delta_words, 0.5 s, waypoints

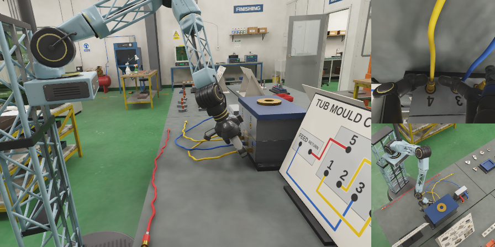R 211 410 882, 47 88 7, -6 -5 100, 21, tips 0 -23 158, 30 120 161, 0 21 160, -30 124 158. Camera 457, -2 30 95, 100 5 0

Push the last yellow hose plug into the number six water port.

R left 8 up 12 tipaway 0 open 5t500497500i500504496m500503501r500501499
